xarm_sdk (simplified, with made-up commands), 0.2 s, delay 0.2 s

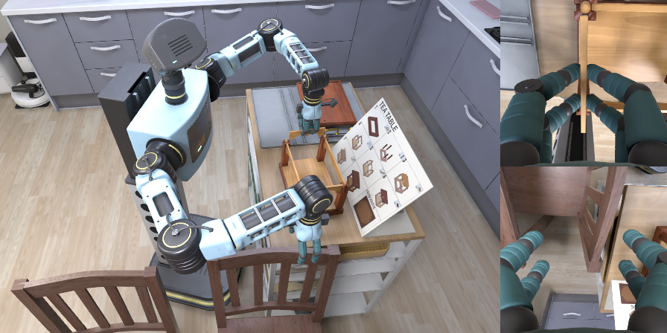R 496 -281 221, 0 0 -100, -40 92 0, 79, tips 19 -48 131, 19 47 131, -19 48 131, -19 -48 132. L 445 189 202, 0 0 -100, 41 -91 0, 0, tips 18 8 131, 19 -8 131, -19 -8 131, -19 8 130. Base. Camera 475 -772 1076, -16 64 -75, 97 24 0
right.set_servo_cartesian([495.7, -280.8, 220.9, -179.9, 0.2, -156.5])
right.set_gripper_position(604)
right.move_thumb(18.5, -48.2, 130.9)
right.move_index(18.6, 47.4, 131.4)
right.move_middle(-18.6, 48.3, 131.4)
right.move_ring(-18.6, -47.9, 131.6)
left.set_servo_cartesian([444.6, 189.4, 201.6, -179.8, 0.0, 24.0])
left.set_gripper_position(0)
left.move_thumb(18.4, 7.7, 130.7)
left.move_index(18.6, -7.8, 131.4)
left.move_middle(-18.6, -7.7, 130.7)
left.move_ring(-18.6, 8.0, 130.3)
base.move(0.0, 0.0, 0.0)

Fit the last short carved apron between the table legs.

right.set_servo_cartesian([495.6, -280.8, 221.0, -179.9, 0.2, -156.5])
right.set_gripper_position(606)
right.move_thumb(18.5, -48.2, 131.3)
right.move_index(18.6, 47.6, 131.4)
right.move_middle(-18.6, 48.3, 131.9)
left.set_servo_cartesian([444.5, 188.9, 188.6, -180.6, -0.7, 23.5])
left.move_thumb(18.4, -11.9, 119.7)
left.move_index(18.6, 23.6, 110.6)
left.move_middle(-18.6, 22.1, 111.4)
left.move_ring(-18.6, -19.2, 112.0)
base.move(0.0, 0.1, 0.0)
